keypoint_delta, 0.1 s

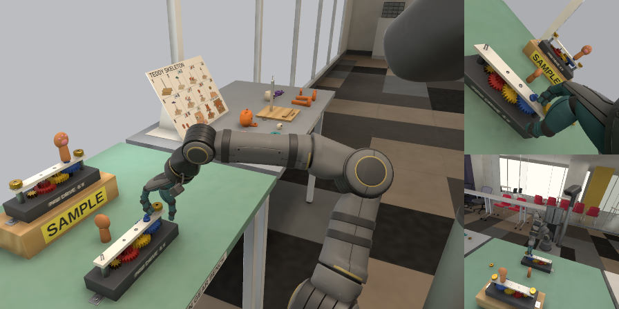R -164 455 623, 0 100 1, -91 0 42, 43, tips 13 11 105, 20 66 105, 7 69 106. Base. Camera 548, 0 44 90, 100 0 0

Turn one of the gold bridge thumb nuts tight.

R494501515504500498496500502t500500500i500502500m500505500 B500500500
